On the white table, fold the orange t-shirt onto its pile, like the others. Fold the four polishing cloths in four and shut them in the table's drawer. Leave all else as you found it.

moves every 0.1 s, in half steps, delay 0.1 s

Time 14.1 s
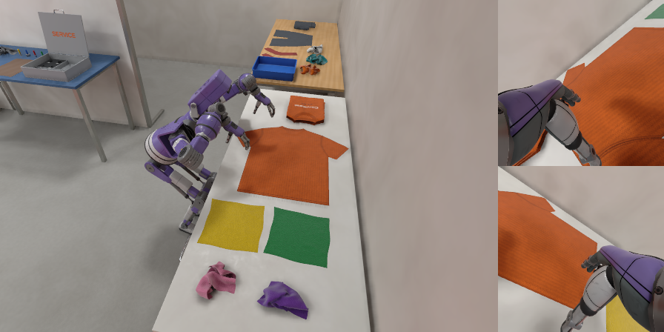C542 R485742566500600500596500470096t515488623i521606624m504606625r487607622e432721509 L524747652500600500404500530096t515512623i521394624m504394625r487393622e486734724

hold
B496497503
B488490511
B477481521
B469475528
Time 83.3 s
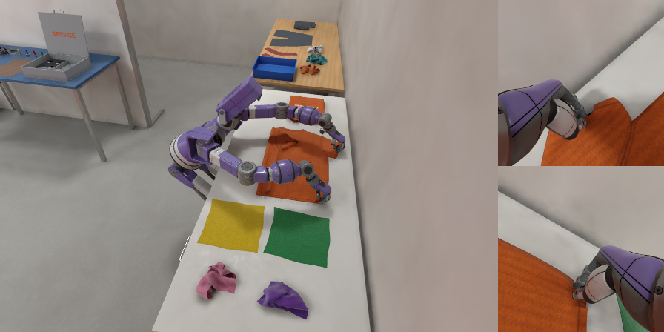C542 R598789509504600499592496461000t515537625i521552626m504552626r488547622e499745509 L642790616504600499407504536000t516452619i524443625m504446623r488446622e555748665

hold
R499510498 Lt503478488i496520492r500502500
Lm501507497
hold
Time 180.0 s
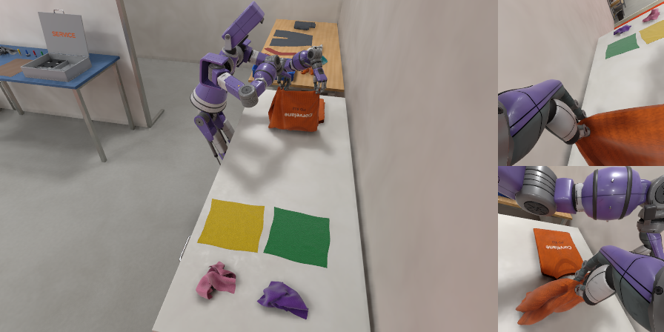C542 R553715673500600500585500553000t516546621i526557626m505558625r487552622e495690596 L607714662503600492465509593002t515468624i521451625m502453626r487453621e556705736

R491514459 L492516460
R494510466498502501500 L495512468
R495508476 L496508478
L498502488
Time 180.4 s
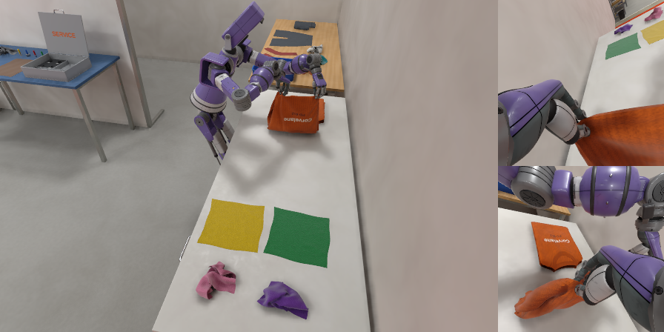C542 R551718664500600500586500552000t516546621i526557626m505558625r487552622e489691592 L605718654503600492465508593002t515468624i521451625m502453626r487453621e555705731

R499500498
hold
L501500502500498500500
hold
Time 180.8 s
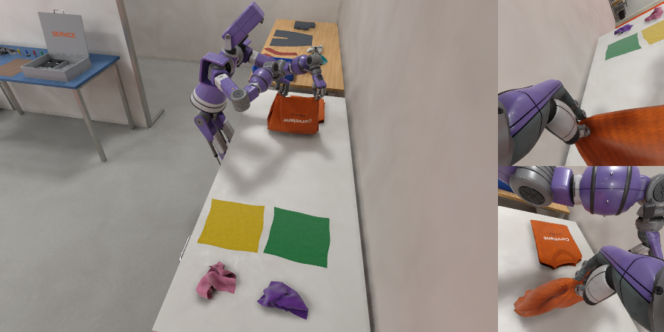C542 R551718664500600500586500552000t516546621i526557626m505558625r487552622e489691592 L605718653503600492465508593002t515468624i521451625m502453626r487453621e555705731

hold
L500500500
hold
hold
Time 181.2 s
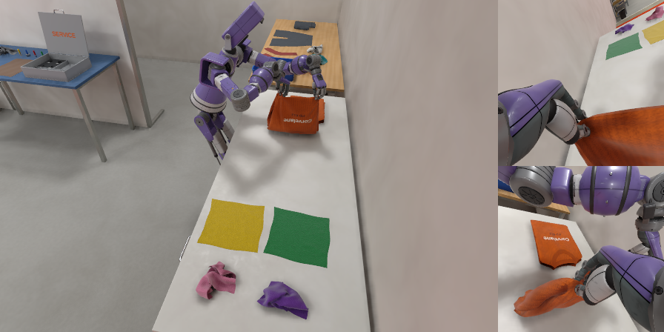C542 R551718664500600500586500552000t516546621i526557626m505558625r487552622e489691592 L605718653503600492464508593002t515468624i521451625m502453626r487453621e555705731

hold
L501500502
R500500504 L501500504 B500499500
R500500506 L502500506 B500497500
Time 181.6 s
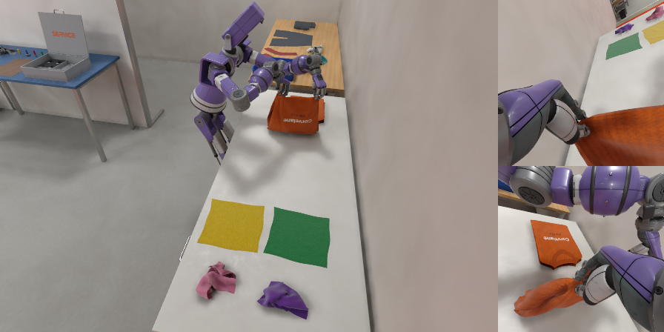C542 R551718664500600500586500552000t516546621i526557626m505558625r487552622e489691592 L605718654503600492464508593002t515468624i521451625m502453626r487453621e555706731

R501500508 L503498508 B500496500
R503500508 L503498508 B500495500
R503500509 L502500510 B500494500
R504498511 L503500514 B500494500
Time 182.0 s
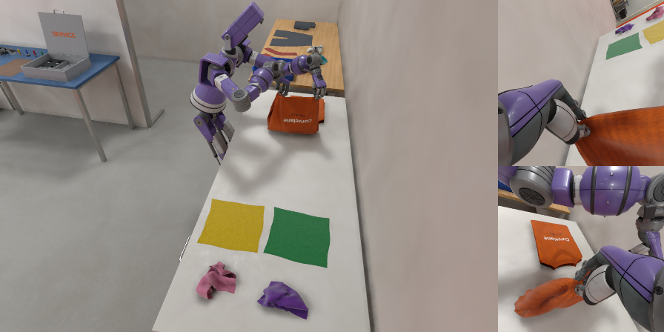C542 R551718664500600500586500552000t516546621i526557626m505558625r487553622e490691591 L605718654503600492464508593002t515468624i521451625m502453626r487453621e555706730

R503498514 L504500516 B501493500
R504500518 L506500517 B501491500
R507502519 L506500517 B500490500
R504500518 L506498517 B500490500
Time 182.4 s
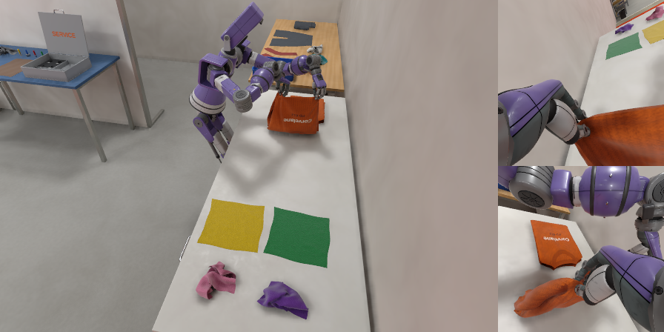C542 R551718664500600500586501552000t516546621i526557626m505558625r487553622e493691590 L605718654503600492464508593002t515468624i521451625m502453626r487453621e554707729

R503498520 L506498521 B500489500
R506500523 L507500525 B500488500
R509500524 L509500524 B501487500
R507500525 L506500523 B501487500
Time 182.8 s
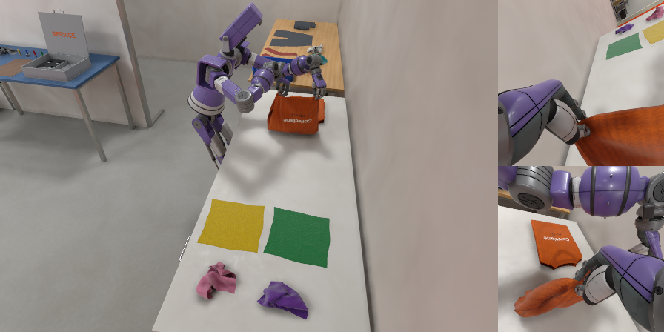C542 R551718664500600500586501552000t516546621i526557626m505558625r487553622e495691588 L605718654503600492464509593002t515468624i521451625m502453626r487453621e553707728

R507500525 L507500525 B501486500
R508500529 L508500529 B500486500
R508498529 L508498529 B500485500
R507500530 L508500529 B500484500
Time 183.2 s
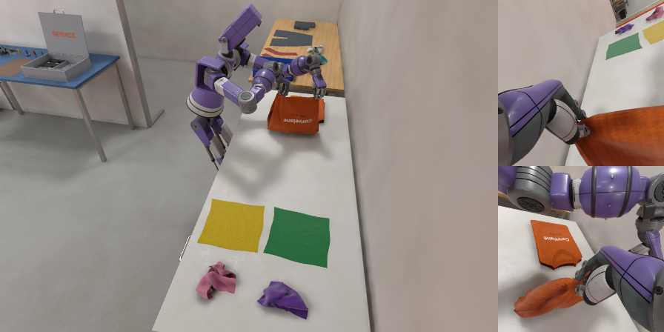C542 R551718664500600500586501552000t516546621i526557626m505558625r487553622e499691586 L605718654503600492464508593002t515468624i521451625m502453626r487453621e552708726

R507500531 L509500531 B501484500
R509500531 L509500531 B501483500
R509498531 L512500532 B501483500
R510498533 L510500533 B500483500
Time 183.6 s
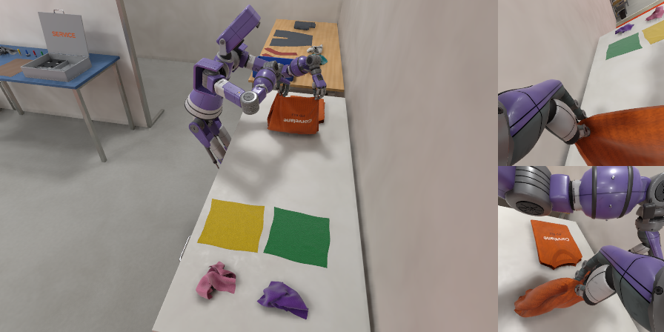C542 R551718664499600500586501552000t516546621i526557626m505558625r487553622e502691584 L605718654503600492464508593002t515468624i521451625m502453626r487453621e550709723

R510500533 L510498533 B500483500
R508500533 L510498533 B500483500
R508500533 L511500534 B501483500
R510500533 L511502534 B501483500
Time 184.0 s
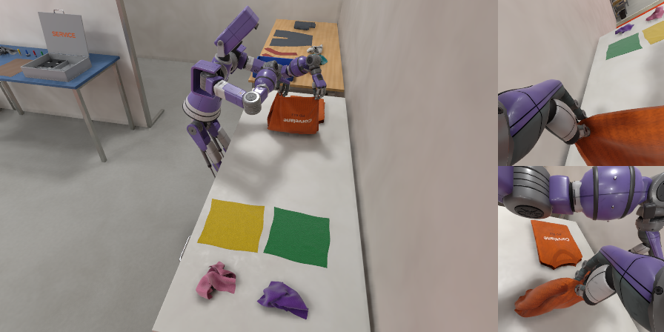C542 R550718664500600500586501552000t516546621i526557626m505558625r487553622e505690583 L605718654503600492464508593002t515468624i521451625m502453626r487453621e548709720

R511500534 L511500534 B501482500
R509500535 L510500533 B501482500
R508498533 L510498533 B500482500
R509500531 L510498533 B500483500
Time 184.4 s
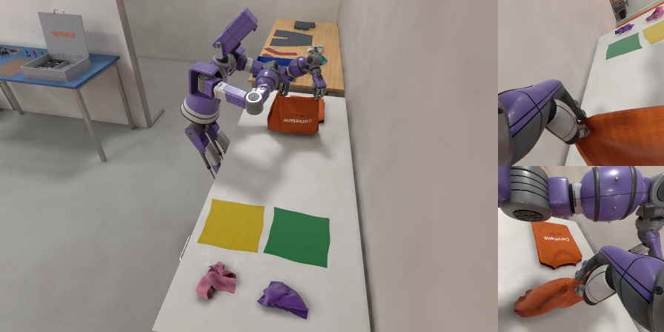C542 R551718664499600500586501552000t516546621i526557626m505558625r487553622e507689582 L605718653503600492464508593002t515468624i521451625m502453626r487453621e546709717

R510500533 L510498533 B501484500
R510500533 L509500531 B501484500
R511500530 L511502530 B500484500
R507498530 L508500529 B500484500
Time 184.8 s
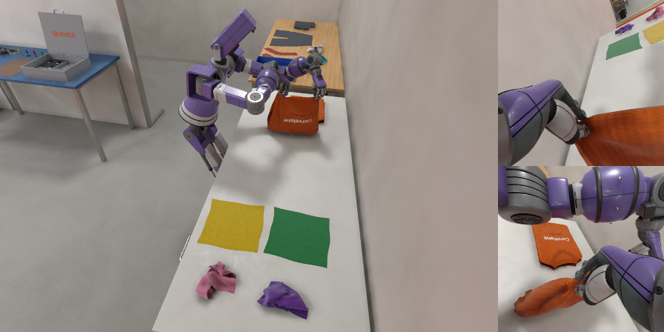C542 R551718664499600500586501552000t516546621i526557626m505558625r487553622e509689581 L605718654503600492464508593002t515468624i521451625m502453626r487453621e544709714

R505498530 L507498530 B501485500
R508500527 L508500529 B501485500
R510502526 L510502526 B500486500
R507500525 L507500525 B500487500
